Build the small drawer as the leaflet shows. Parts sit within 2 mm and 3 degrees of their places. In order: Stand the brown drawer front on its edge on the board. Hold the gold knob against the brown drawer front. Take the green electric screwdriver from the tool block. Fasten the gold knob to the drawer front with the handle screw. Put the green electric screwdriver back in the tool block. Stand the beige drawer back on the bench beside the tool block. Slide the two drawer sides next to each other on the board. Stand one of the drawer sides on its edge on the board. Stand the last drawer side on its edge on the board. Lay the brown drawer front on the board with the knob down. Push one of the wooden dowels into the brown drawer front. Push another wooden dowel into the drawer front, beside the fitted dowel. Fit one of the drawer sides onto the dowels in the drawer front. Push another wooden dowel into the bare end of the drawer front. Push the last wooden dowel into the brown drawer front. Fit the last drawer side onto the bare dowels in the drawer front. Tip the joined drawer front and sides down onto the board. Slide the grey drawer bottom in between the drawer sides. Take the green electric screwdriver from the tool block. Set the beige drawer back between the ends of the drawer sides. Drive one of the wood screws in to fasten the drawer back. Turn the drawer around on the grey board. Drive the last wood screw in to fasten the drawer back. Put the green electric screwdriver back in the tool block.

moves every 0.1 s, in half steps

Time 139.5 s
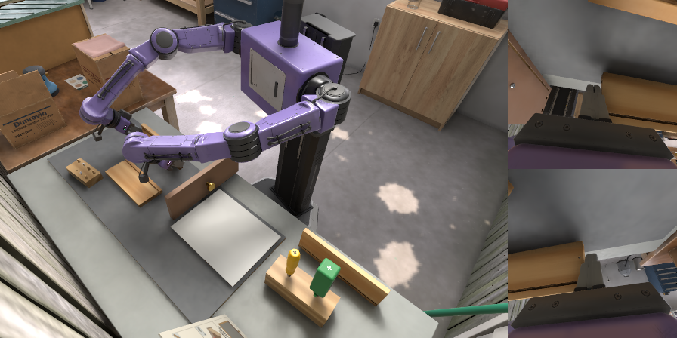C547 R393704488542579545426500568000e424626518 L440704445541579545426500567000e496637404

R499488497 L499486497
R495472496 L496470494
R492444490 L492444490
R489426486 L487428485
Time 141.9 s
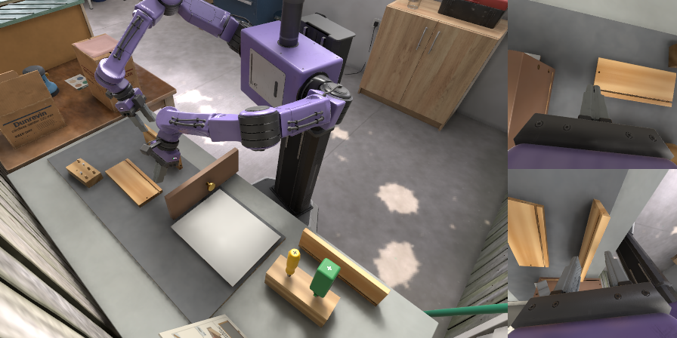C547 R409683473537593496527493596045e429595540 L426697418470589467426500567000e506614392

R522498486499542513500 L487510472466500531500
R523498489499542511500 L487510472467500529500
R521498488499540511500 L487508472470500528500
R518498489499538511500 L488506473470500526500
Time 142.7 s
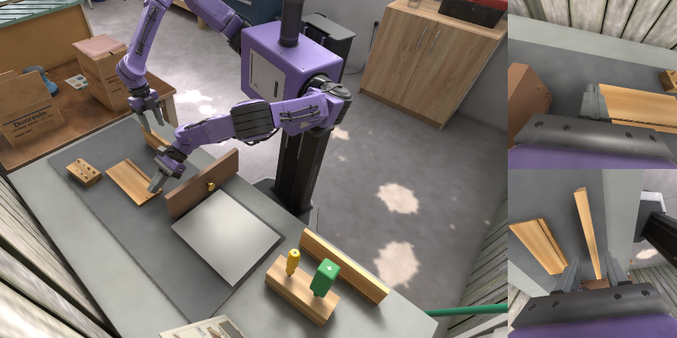C547 R415683469519596482568500574045e436584542 L421699408445559441427499568000e502614398

hold
hold
R501508498
R503518499502500501500
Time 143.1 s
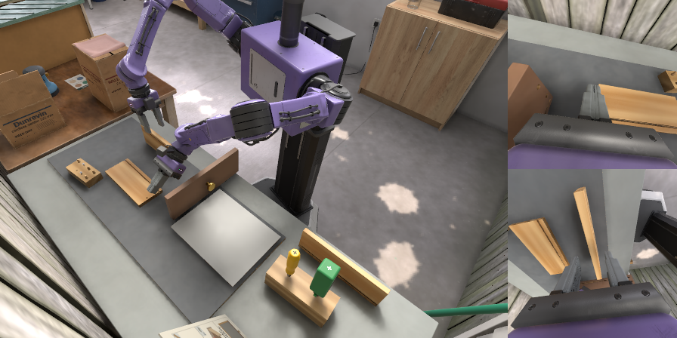C547 R415684469519596482568500574045e436584542 L421699408445559441427499568000e501614398

R503534497
R506546496503498499500
R507552494
R510552493
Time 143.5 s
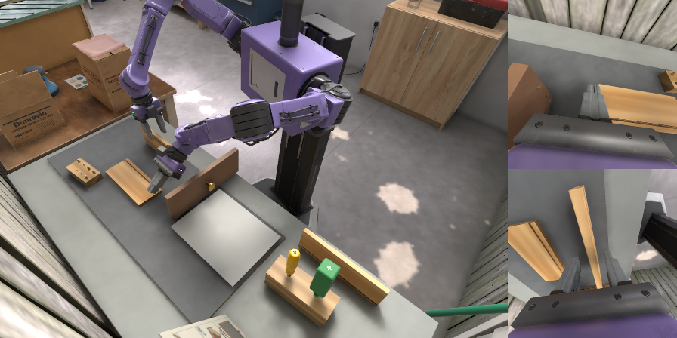C547 R416692468520597483567499574045e434587538 L421699408445559441427499568000e502614398

R510550492
R510546492
R508536493 L500500500
R504524495
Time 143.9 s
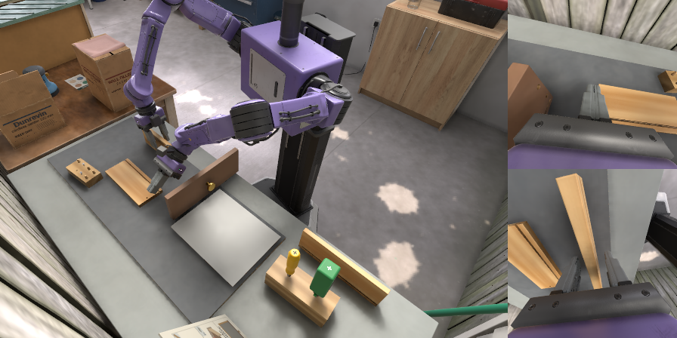C547 R418700467520597483567499574045e431591534 L421699408445559441427499568000e502614398

R503512499
hold
hold
R500500500
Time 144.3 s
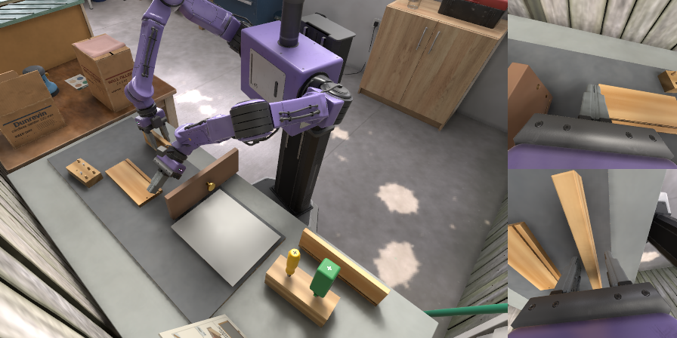C547 R418701467520597483567499574045e431591534 L421699408445559441427499568000e501614398

R500500500500500500460
R500500500500500500460
R500500500500500500460
R500500500500500500481
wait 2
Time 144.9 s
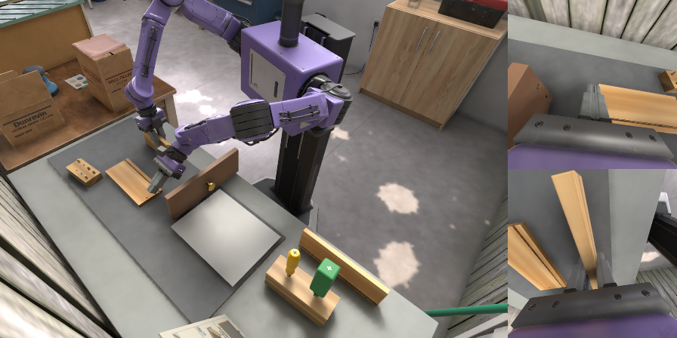C547 R418701467520597483567499574019e431591534 L421699408445559441427499568000e501614398

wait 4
R500490500
R500478500
R500456500
R500442500499502502500
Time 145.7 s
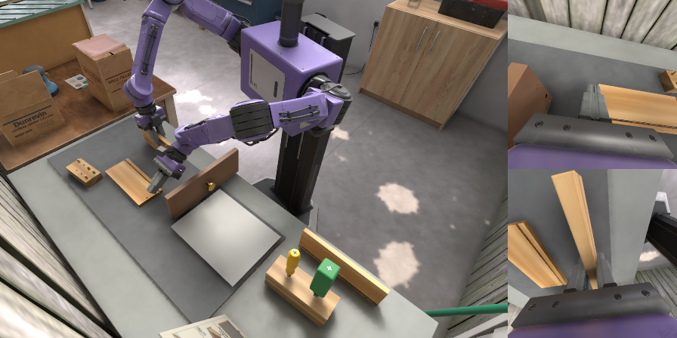C547 R418698467520597483567499574019e432590535 L421699408445559441427499568000e501614398

R496438505500508500500
R490448508500514500500
R478466514500526500500
R469482519500534500500
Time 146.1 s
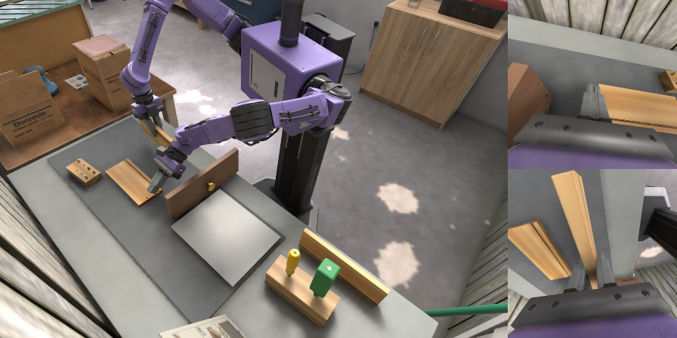C547 R416688468518597481573500568019e435584539 L421699408445559441427499568000e501614398

R465492523500542500500
R461496526500544500500
R461498526500544500500
R461500526500544500500
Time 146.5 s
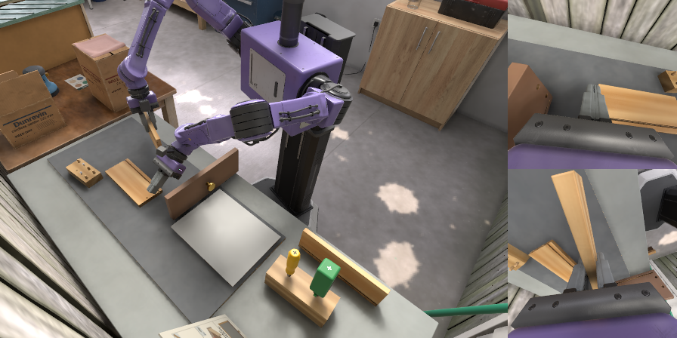C547 R410687473512597477589500546019e437582541 L421699408445559441427499568000e501614398

R461500526500544500500
R461500526500544500500
R463498527500544500500
R463498527502544501500
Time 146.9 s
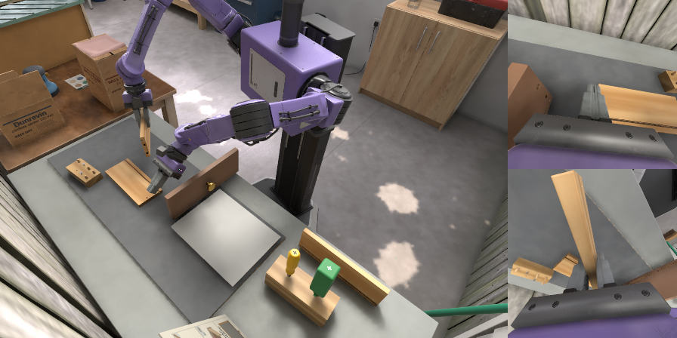C547 R402687477506597475598499519019e439580542 L421699408445559441427499568000e501614398

R463498527502544501500
R461498526500544500500
R461498528500544500500
R461498528500546500500
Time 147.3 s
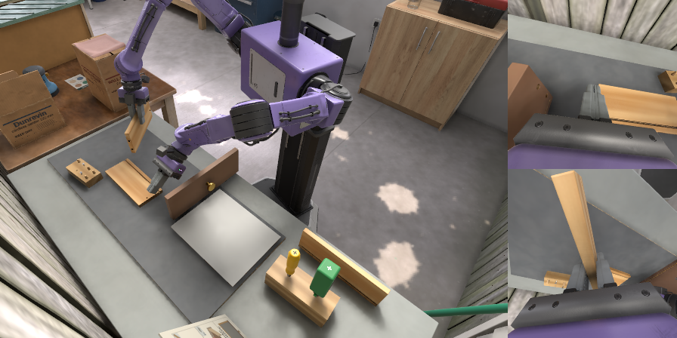C547 R395687482498597474600499491019e441578541 L421699408445559441427499568000e501614398

R462498529500544500500
R462498529500544500500
R462500529502544501500
R462500529502544501500
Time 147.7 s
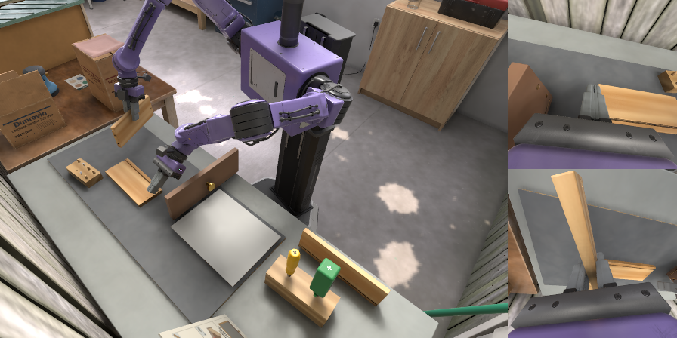C547 R388687488491597476593499463019e442577539 L421699408445559441427499568000e501614398

R462500529500544500500
R462498529499544502500
R462498529499546502500
R464498530500544500500
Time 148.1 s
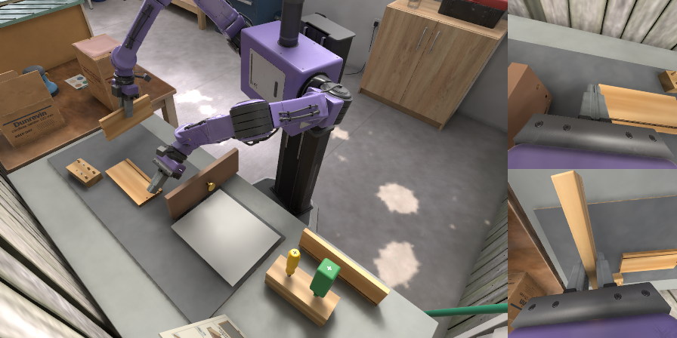C547 R382687492485597479581499441019e443577535 L421699408445559441427499568000e501614398

R464498530500544500500
R462498529502544501500
R464498530502544501500
R464498530502544501500
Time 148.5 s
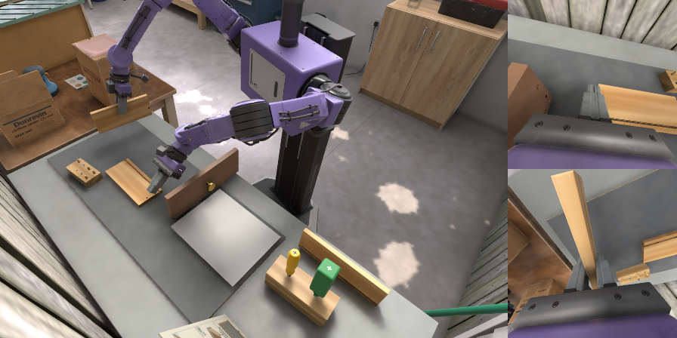C547 R374687499479597485558500418019e443577531 L421699408445559441427499568000e501614398

R465498528499542502500
R469498525499540502500
R475500521500532500500
R483498514502522501500
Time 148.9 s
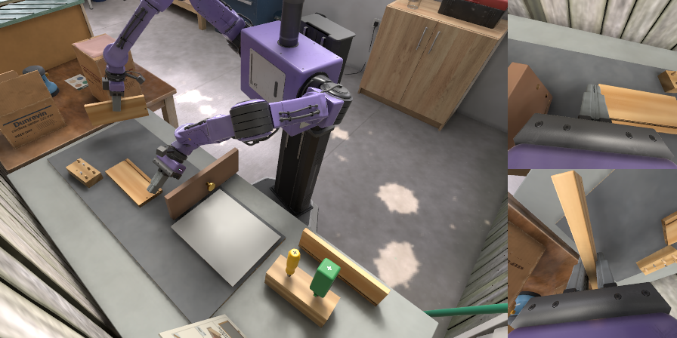C547 R368687503476597491535500406019e443579526 L421699408445559441427499568000e501614398

R491498509502512501500
hold
hold
hold
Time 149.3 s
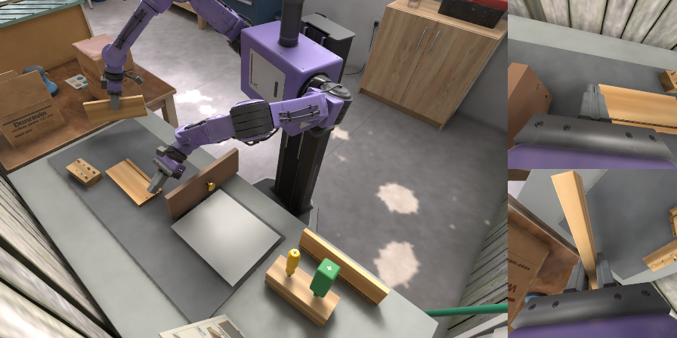C547 R367687505475597493530501405019e443579525 L421699408445559441427499568000e501614398

R501506498
R501516498
R500532500498500499500
R502542501
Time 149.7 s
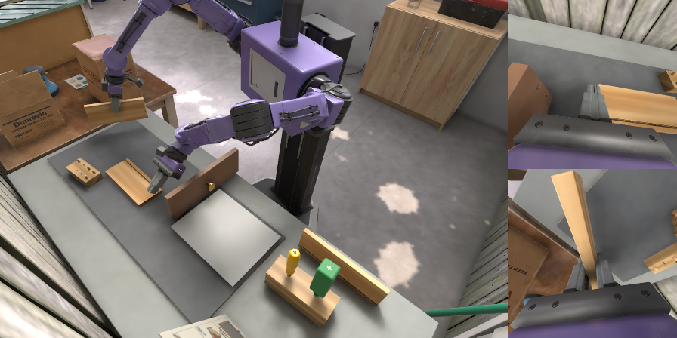C547 R367691504475597492530500405019e441581524 L421699408445559441427499568000e501614398

R502548501
R502546501
R500538500
R500528500
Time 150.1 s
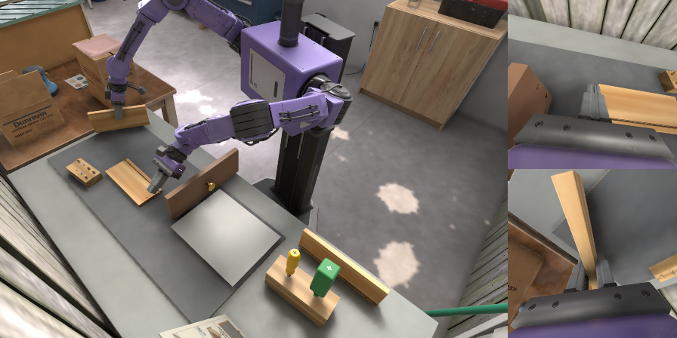C547 R367699504476597492530500405019e437585524 L421699408445559441427499568000e501614398

R500516500
R502508501
hold
hold
R501500498500500500510
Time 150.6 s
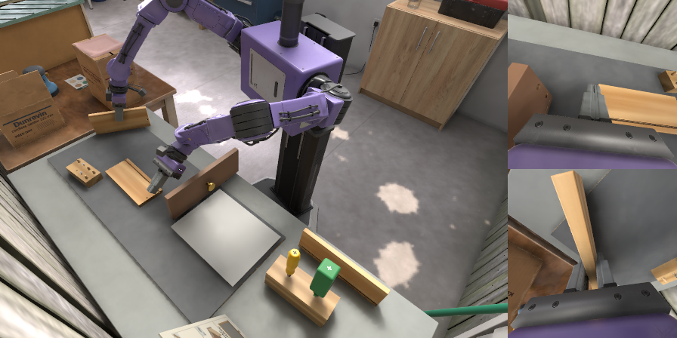C547 R367701505476597492530500405019e436587524 L421699408445559441427499568000e501614398

hold
R501500498500500500520
R500500500
R500500500500500500506
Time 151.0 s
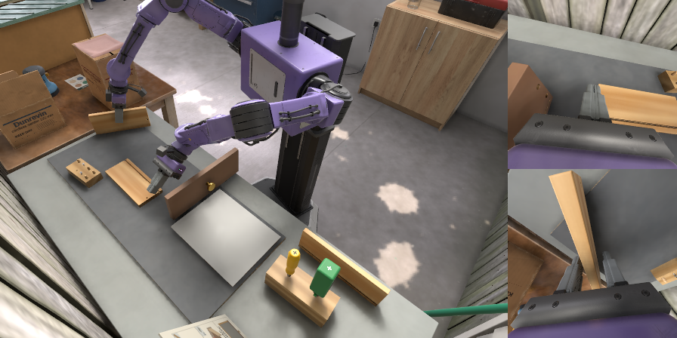C547 R367701504476597492530500405039e436587523 L421699408445559441427499568000e501614398

R502494501
R504486502
R507470503
R514454504
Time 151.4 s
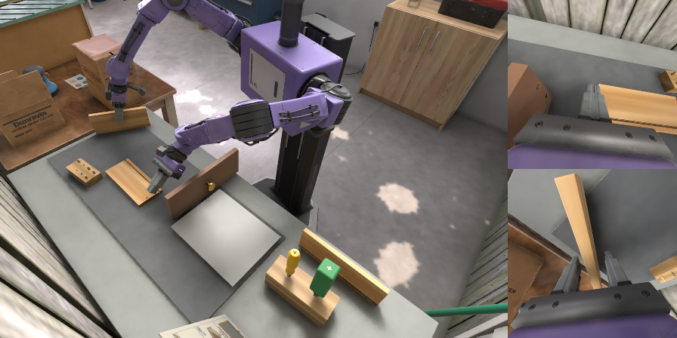C547 R368699505476597492530500405045e438585524 L421699408445559441427499568000e501614398

R518438504
R519430502498502499500
R517436497494510495500
R514448489490518493500
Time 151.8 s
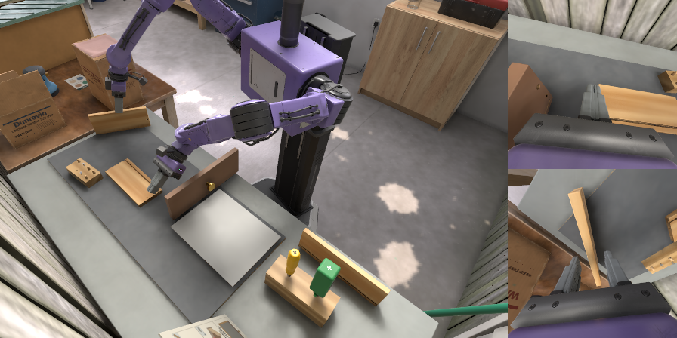C547 R371687505476597491528498404045e444577526 L421699408445559441427499568000e501614398

R509464480485526489500
R505474474482530487500
R505480469478534485500
R505482469478536485500
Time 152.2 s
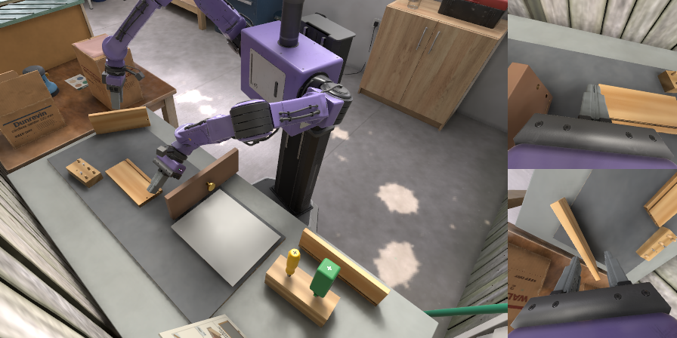C547 R372681501481597485510486401045e446576528 L421699408445559441427499568000e501614398

R506484468478536485500
R504482469477536487497
R504484469477536487500
R502484468478536485495
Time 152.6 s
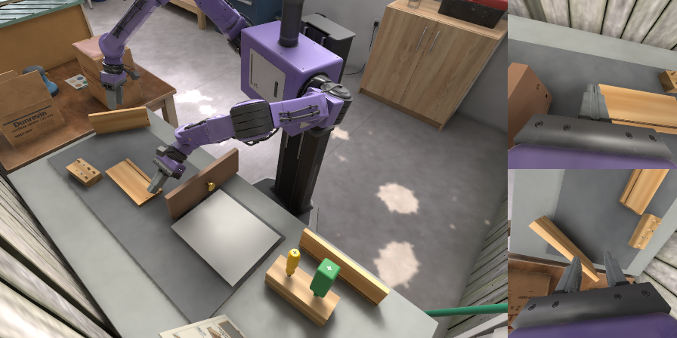C547 R373678495485596475485473405042e446575529 L421699408445559441427499568000e501614398

R504488467478536485500
R504492467478536485495
R502494468477538487500
R502496468477536487496
